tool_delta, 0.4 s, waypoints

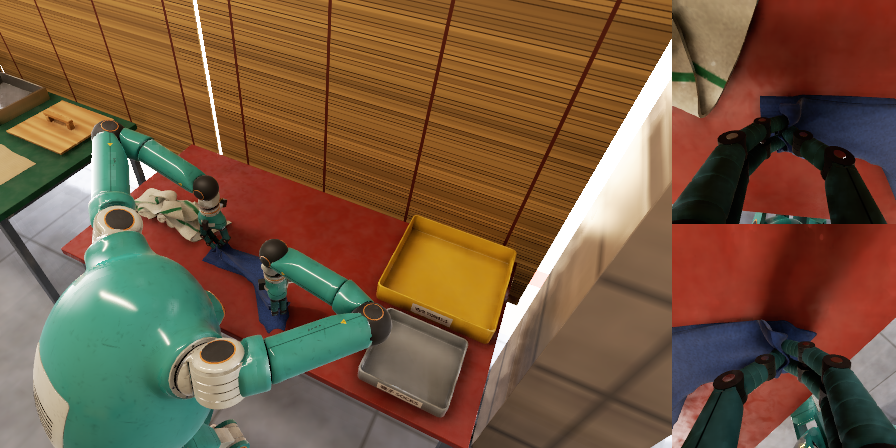R -117 1081 719, -1 100 0, 23 0 -97, 0, tips 0 -7 146, 12 5 147, -12 5 147. L -331 1084 955, 0 100 0, 93 0 -36, 0, tips 0 7 146, 12 -5 147, -12 -4 147. Base. Camera 1135, 3 72 70, 100 -4 0

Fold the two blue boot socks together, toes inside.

R486508519500500500534t500475500i500520500m500527500 L486493518500500500536t500526500i500474500m500473500 B500500500
